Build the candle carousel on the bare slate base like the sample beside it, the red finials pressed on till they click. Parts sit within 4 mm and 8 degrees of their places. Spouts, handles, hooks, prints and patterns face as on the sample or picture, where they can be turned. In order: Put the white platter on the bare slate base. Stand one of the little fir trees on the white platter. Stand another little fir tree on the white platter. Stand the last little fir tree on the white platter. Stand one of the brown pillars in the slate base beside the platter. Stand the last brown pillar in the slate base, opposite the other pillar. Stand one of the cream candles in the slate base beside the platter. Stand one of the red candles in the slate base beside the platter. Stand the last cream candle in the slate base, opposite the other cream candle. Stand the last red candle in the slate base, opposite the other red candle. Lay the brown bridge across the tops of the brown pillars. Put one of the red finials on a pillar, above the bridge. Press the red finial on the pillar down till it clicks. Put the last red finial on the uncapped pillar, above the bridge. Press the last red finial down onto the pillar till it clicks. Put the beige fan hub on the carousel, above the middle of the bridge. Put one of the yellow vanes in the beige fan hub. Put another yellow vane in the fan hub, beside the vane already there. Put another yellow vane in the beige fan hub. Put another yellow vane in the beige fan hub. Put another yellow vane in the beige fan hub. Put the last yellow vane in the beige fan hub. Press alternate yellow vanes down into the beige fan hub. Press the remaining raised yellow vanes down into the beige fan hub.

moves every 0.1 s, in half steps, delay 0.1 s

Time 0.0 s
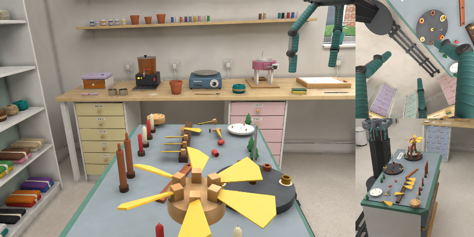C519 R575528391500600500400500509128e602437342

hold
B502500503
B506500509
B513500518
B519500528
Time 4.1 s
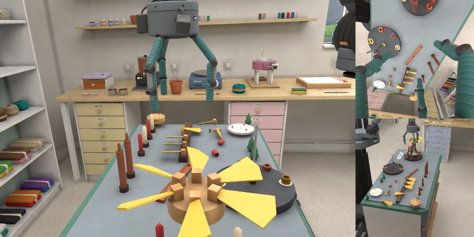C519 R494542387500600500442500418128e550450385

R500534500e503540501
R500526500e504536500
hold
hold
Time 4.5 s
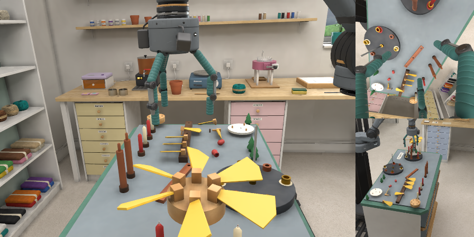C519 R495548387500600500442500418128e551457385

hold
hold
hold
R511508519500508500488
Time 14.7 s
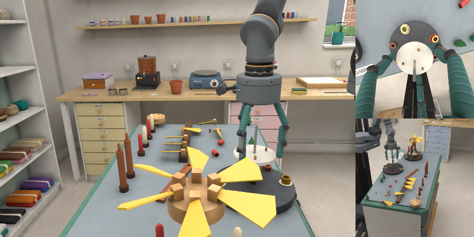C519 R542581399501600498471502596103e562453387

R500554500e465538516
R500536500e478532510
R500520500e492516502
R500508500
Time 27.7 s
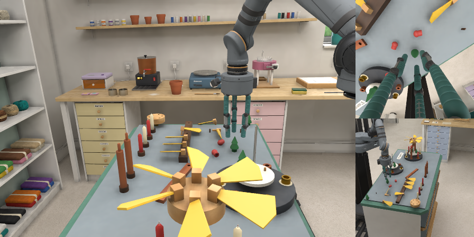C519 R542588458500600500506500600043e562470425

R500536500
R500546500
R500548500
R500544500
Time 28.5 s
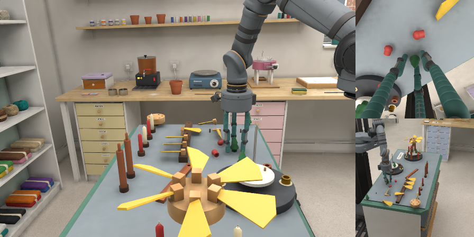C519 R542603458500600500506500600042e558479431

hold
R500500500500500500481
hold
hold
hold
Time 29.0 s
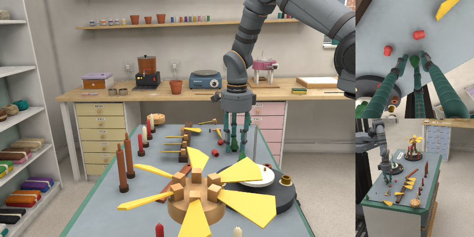C519 R542602458500600500506500600036e558479431

hold
hold
R499494498
R498484497
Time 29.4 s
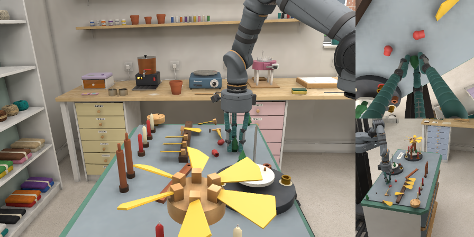C519 R542602458500600500506500600027e558479430

R492480486500498500500
R484484470500496500500
R473486446500494500500
R461482426500490500500
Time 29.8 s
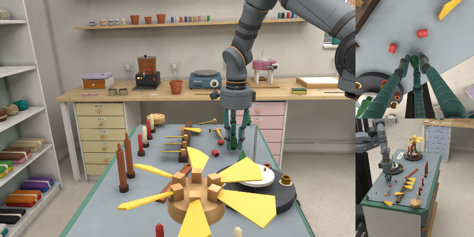C519 R540599455500600500505500600027e558477427

R453478412500488500500
R452478407499488498500
R451478406499488498500
R451478406497488499500
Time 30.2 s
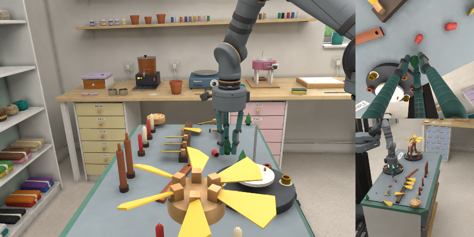C519 R530594434500600500496500600027e551471408

R455476404498488501500
R461476402498488501500
R475476403500488500500
R493476409499486498500
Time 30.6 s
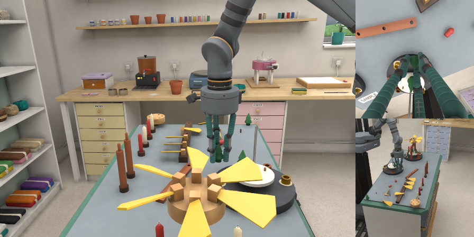C519 R521589413500600500487500599027e548466392

R516478421497486499500
R541482436497488499500
R562484452499490498500
R575484463499490498500e550472466
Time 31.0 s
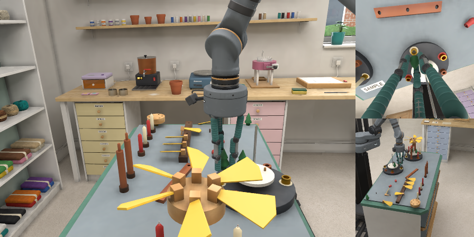C519 R526584397500600500477500597027e554460381

R571488470499490498500
R552494478
R529506490499496498500
R512518497
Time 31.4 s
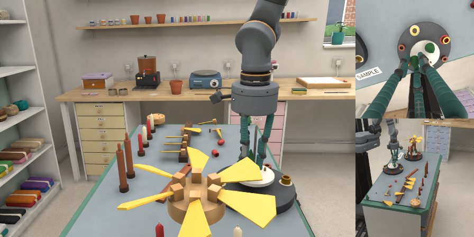C519 R539582391500600500472500596027e561456377

R504520500
hold
hold
R500500500
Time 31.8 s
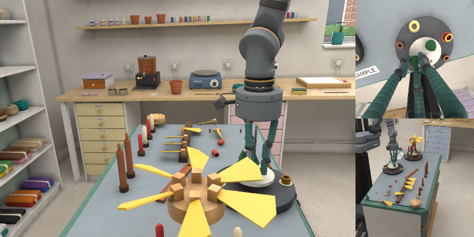C519 R541585391501600499471501596027e560458378

hold
hold
hold
R500502500
R500506500
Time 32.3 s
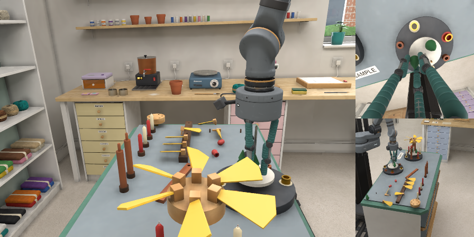C519 R541585391501600499471501596027e560458379

R500510500
R502512499
R502512499
R500512500
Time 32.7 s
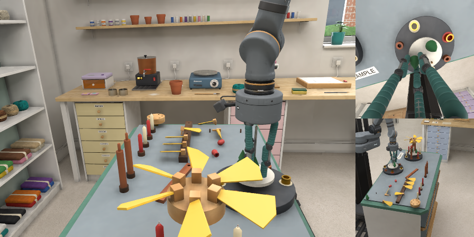C519 R541587391501600499471501596027e559459379

R500510500
hold
hold
hold
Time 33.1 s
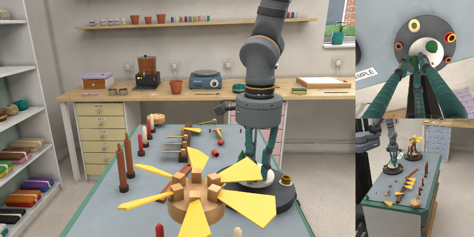C519 R541589391501600499471501596027e557460380

R500500500500500500515
hold
hold
hold
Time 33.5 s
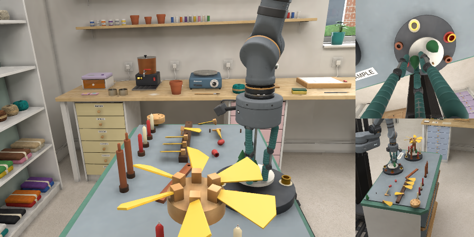C519 R541589391501600499471501596036e557460380

hold
R498480501
R498454501
R494438501500502500500
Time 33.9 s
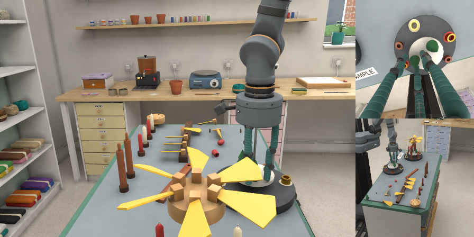C519 R541588391501600499471501596043e559459379

R486430504499506498500
R468432509499512498500
R448436514500518500500
R450448522500520500500
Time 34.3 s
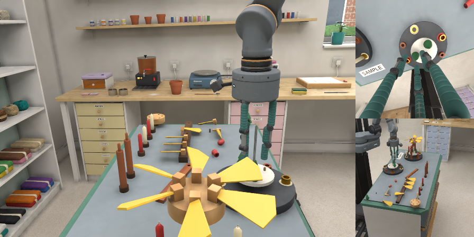C519 R536571392501600499477501597043e567452373

R464460530500520500500
R484472551500524500500
R503478575500528500500
R520488593500528500500
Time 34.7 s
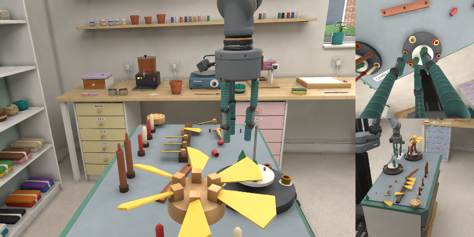C519 R529564399501600500491500600043e567452376

R534496601500528500500
R541502601500528500500
R546504601500528500500
R547504600502526499500
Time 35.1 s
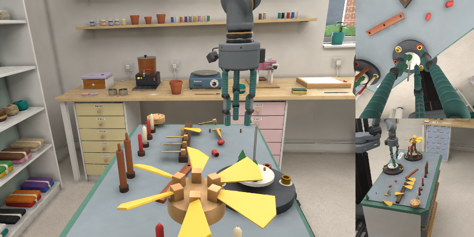C519 R536562423501600499516501599043e568453392

R546506598502526499500
R546506598503526501500
R546506598503526501500
R546506601502526499500
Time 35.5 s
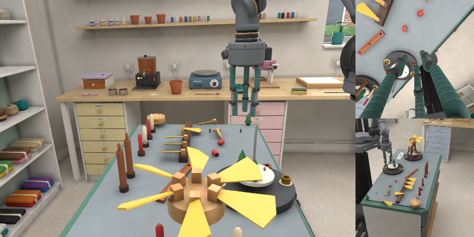C519 R545563442501600499532501595043e570455403

R545506599500526500500
R543510600501526502500
R542512598503526501500
R540516599502528499500
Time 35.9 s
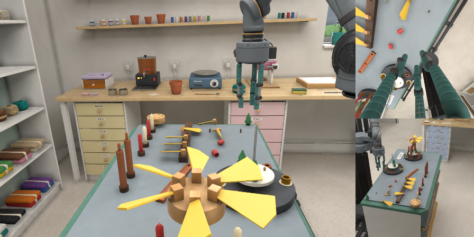C519 R556565466500600499553501585043e575461423

R534522601502528499500
R529528601503526501500
R528532602503526501500
R524536600503526501500
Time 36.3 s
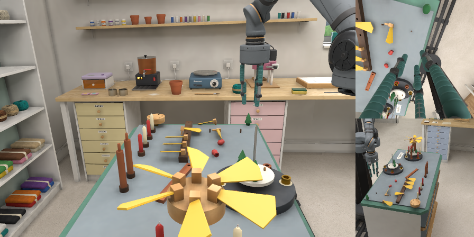C519 R562570486501600499567500574043e577467437

R518542598503526501500
R515544596503526501500
R514544594503526501500
R510536576504520502500
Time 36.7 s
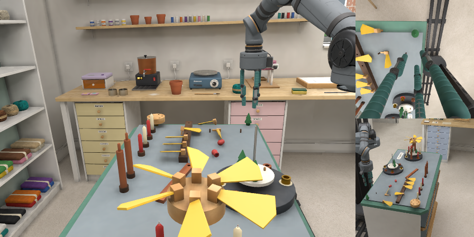C519 R567578507501600499581500559043e580482456

R506528554504514502500
R501526530
R498530513503502501500
R498522504
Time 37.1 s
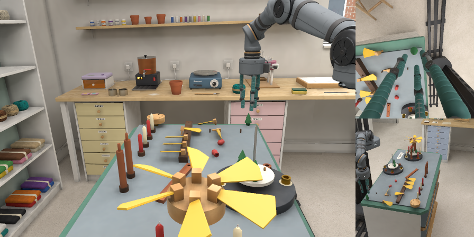C519 R569586520500600499587500550043e582494466

hold
hold
hold
hold
